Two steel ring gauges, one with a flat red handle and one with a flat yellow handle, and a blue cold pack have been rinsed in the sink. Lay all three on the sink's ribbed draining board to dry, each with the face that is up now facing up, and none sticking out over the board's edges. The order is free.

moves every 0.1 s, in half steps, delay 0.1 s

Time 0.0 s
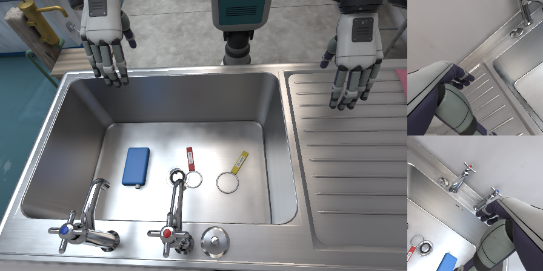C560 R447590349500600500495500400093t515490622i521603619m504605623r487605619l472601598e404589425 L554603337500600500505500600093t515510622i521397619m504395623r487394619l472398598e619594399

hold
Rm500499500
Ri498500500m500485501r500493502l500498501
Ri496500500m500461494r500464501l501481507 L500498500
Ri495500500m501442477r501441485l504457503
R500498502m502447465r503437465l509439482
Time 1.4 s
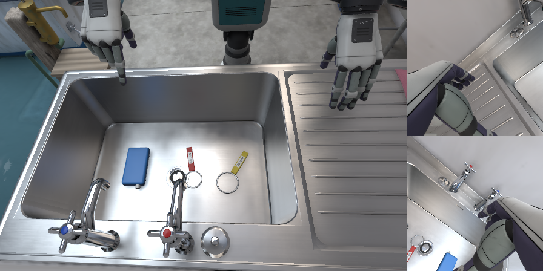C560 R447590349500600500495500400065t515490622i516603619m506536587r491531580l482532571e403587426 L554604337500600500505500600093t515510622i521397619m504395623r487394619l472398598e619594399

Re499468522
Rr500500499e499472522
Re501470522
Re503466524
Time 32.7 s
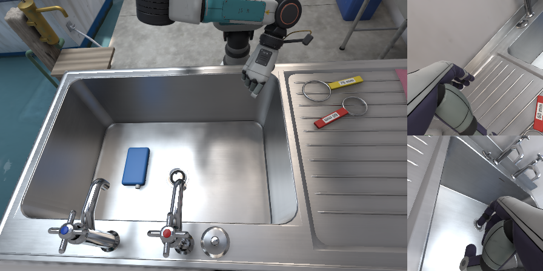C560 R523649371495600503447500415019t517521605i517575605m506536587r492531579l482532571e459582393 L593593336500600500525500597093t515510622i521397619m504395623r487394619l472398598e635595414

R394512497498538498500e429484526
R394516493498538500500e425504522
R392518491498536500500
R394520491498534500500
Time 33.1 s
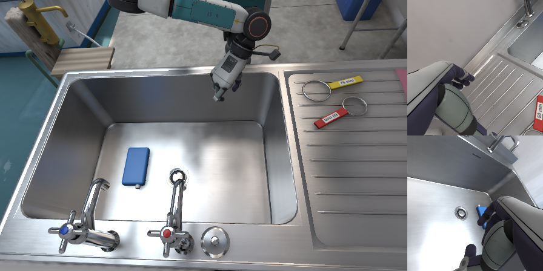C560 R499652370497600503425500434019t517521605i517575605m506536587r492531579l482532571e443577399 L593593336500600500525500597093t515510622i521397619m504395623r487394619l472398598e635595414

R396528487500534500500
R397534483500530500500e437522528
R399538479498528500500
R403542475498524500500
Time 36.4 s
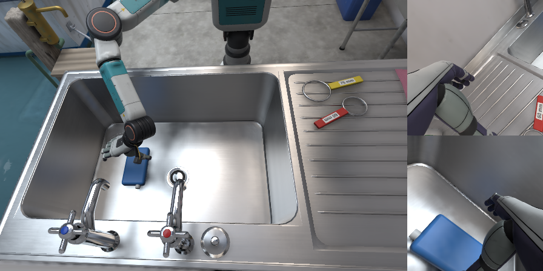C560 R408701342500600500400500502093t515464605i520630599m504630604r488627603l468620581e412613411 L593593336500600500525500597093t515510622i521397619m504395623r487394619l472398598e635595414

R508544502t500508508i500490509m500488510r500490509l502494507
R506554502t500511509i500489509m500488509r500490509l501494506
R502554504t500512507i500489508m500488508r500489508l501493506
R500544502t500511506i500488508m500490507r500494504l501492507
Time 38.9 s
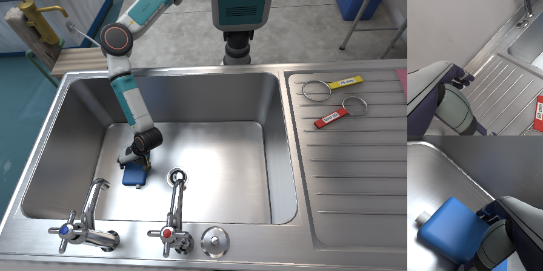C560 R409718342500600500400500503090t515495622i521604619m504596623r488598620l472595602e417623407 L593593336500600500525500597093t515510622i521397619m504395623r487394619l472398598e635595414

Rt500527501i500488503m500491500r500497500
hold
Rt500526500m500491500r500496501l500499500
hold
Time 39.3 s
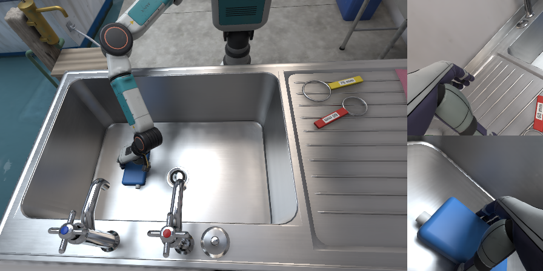C560 R409718342500600500400500503087t515496622i521600620m504596623r487596619l472595602e417623407 L593593336500600500525500597093t515510622i521397619m504395623r487394619l472398598e635595414

Rr501496501
Rr501497500
R500496502
R500492502
R500482500t499526500r500496501
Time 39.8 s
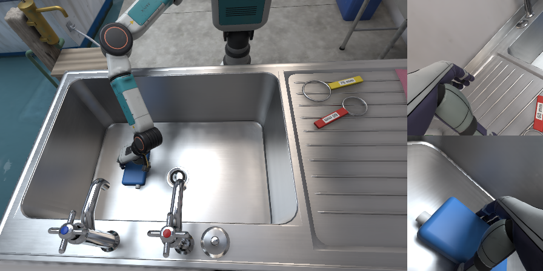C560 R409718343500600500400500503087t515496622i521600620m504596623r488596619l472594602e417623407 L593593336500600500525500597093t515510622i521397619m504395623r487394619l472398598e635595414

R500470498
R500460500
R500452500
R500450500
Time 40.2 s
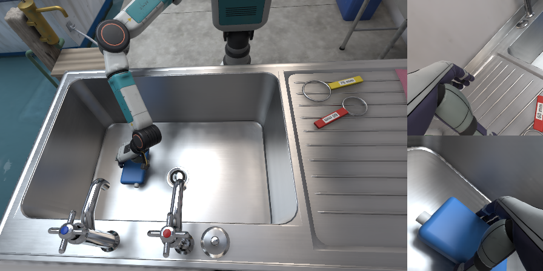C560 R409713342500600500400500503087t515496622i521600620m504596623r488596620l472594602e415620408 L593593336500600500525500597093t515510622i521397619m504395623r487394619l472398598e635595414

R500456500
R500470502e496480502
R500484502
hold
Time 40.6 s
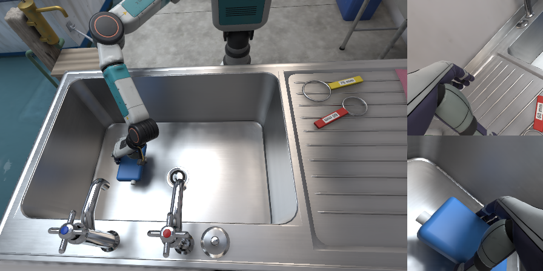C560 R409705342500600500400500503087t515496622i521600620m504596623r488596620l472594602e413615410 L593593336500600500525500597093t515510622i521397619m504395623r487394619l472398598e635595414

hold
hold
R520484497500492500500
R542472493500484500500
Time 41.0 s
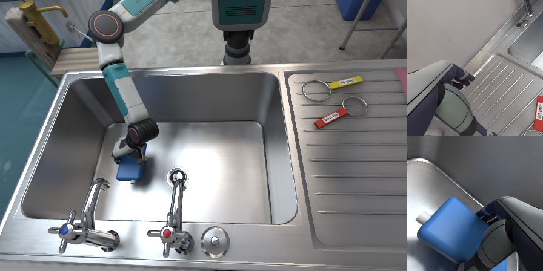C560 R409704343500600500400500503087t515496622i521600620m504596623r488596620l472594602e413615410 L593593336500600500525500597093t515510622i521397619m504395623r487394619l472398598e635595414

R562460488500476500500
R574456488500470500500t498526500i499491502m501490500r501496501
R584448486500468500500e512466490
R590444485500464500500e518466484
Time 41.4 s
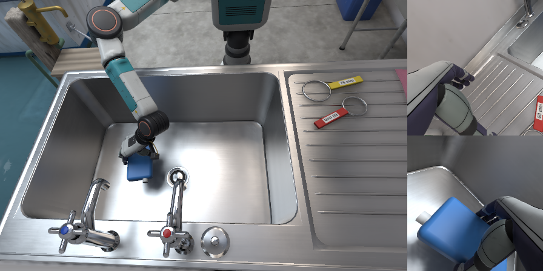C560 R421697340500600500401500486087t515496622i521600620m504596623r488596620l472594602e414611409 L593593336500600500525500597093t515510622i521397619m504395623r487394619l472398598e635595414

R594442483500462500500e518468485
R594444485500464498500r501497500e522466485
R594442485500464498500
R594442485500462500500
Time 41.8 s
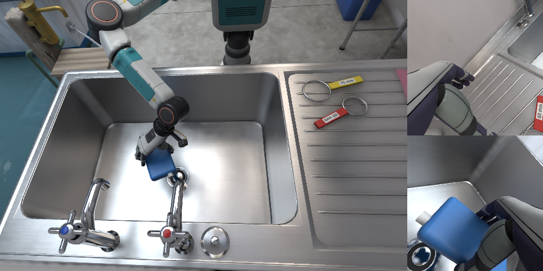C560 R441686337500600500408500460087t514496622i521600620m505596623r488597620l472594602e418603406 L593593336500600500525500597093t515510622i521397619m504395623r487394619l472398598e635595414

R594446485500462500500
R592442483500464500500m500490500r500495501e532466483
R592442485500464500500e537466481
R594442485500464500500e538468483
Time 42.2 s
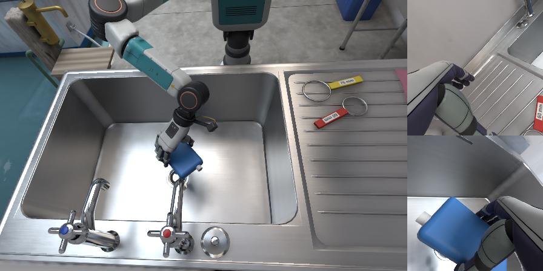C560 R462674333500600500424500435087t514496622i521600620m505596623r488597619l472594602e424597402 L593593336500600500525500597093t515510622i521397619m504395623r487394619l472398598e635595414

R594442485500464498500e538470485
R594444485500462498500
R594442483500462500500
R592444485500464500500
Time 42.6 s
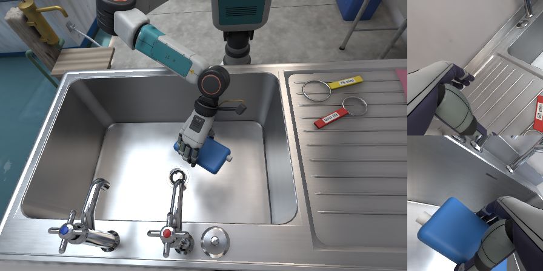C560 R483662330500600500445500417087t514496622i521600620m504596623r488596620l472594602e433591399 L593592336500600500525500597093t515510622i521397619m504395623r487394619l472398598e635595414

R592442485500464498500e546474487
R594444485500462498500t500526500i500492502
R594448485500462500500
R592456487500464500500
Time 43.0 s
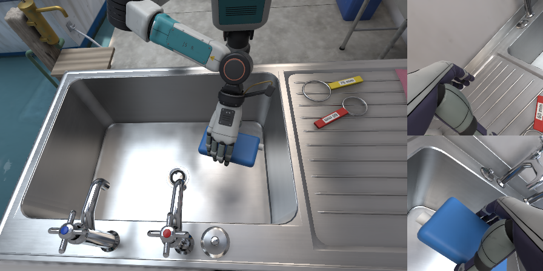C560 R504650326500600500471500404087t514496622i521600620m504596623r488596620l472594602e443586395 L593592336500600500525500597093t515510622i521397619m504395623r487394619l472398598e635595414

R592460487500464498500e552494487
R592464489500464498500e554494488
R594470491498462500500e554502488
R594476491498462500500e558506488
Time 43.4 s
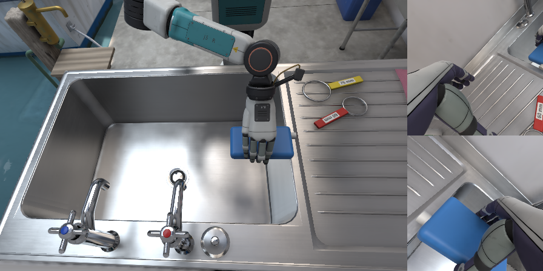C560 R524642323500600501498501400087t514496622i521600620m504596623r488596620l472594602e454585392 L593593336500600500525500597093t515510622i521397619m504395623r487394619l472398598e635595414

R592484493500464500500e562512488
R592488495500464498500e562514490
R594494495498462498500e566520490
R594498495498462500500
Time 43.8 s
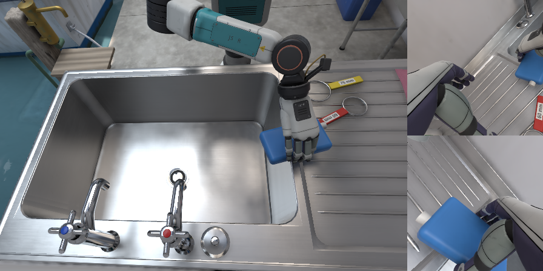C560 R542639322499600501523501403087t514496622i521601620m504596623r488596620l472594602e468588390 L593592336500600500525500597093t515510622i521397619m504395623r487394619l472398598e635595414

R592502497500464500500e578542494
R590504497500464498500e582548498
R584512498498466498500e582542506
R576520496498470500500e588532516
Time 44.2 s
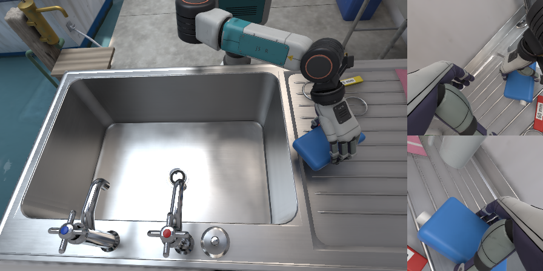C560 R565640320500600501553501415087t514496622i521601620m504596623r488596620l472594602e486596389 L593593336500600500525500597093t515510622i521397619m504395623r487394619l472398598e635595414

R554530498498478500500
R532536499498486500500
R510528498
R502516500
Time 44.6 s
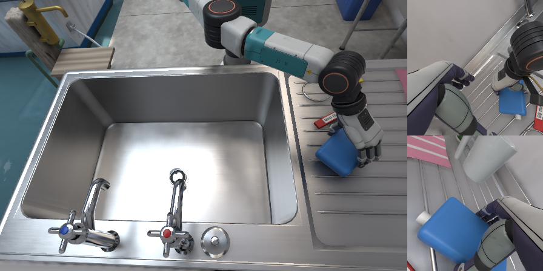C560 R578647320500600500567500426087t515496622i521601620m504596623r488596620l472594602e500603392 L593593336500600500525500597093t515510622i521397619m504395623r487394619l472398598e635595414

R498504500
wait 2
R500504502t500513501i500496501m500495500r500498500
Rt500501500i500501500m500501500r500501500
Rt500499500l500501500
